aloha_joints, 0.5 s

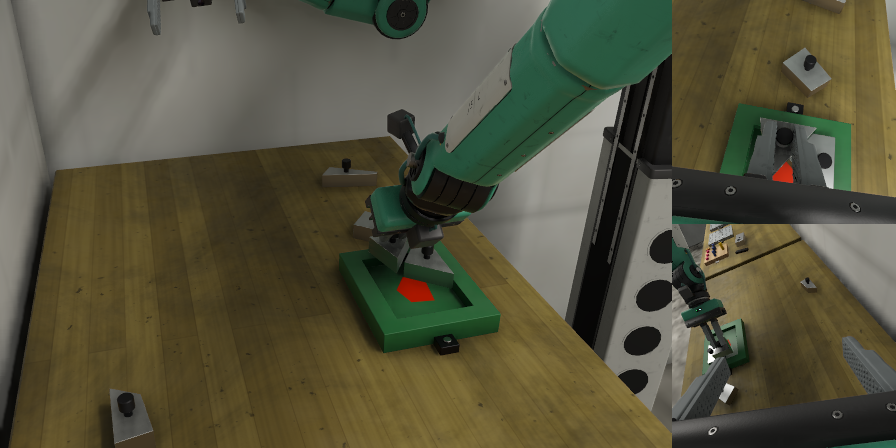R joints 29 2 -10 86 70 -97 121, 608 -16 303, -9 87 -48, 99 4 -12, 110. L joints 62 63 -127 112 17 0 -157, 349 221 82, 17 -68 -71, -97 -23 -1, 15. Torso joints 930. Camera 482 982 522, -7 -87 -49, -100 7 1
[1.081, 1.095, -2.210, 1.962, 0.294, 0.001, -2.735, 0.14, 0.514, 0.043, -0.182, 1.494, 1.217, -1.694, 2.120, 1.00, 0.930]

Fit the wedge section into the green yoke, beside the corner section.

[1.031, 1.084, -2.172, 1.931, 0.282, 0.012, -2.737, 0.00, 0.513, 0.044, -0.182, 1.495, 1.217, -1.694, 2.120, 1.00, 0.931]
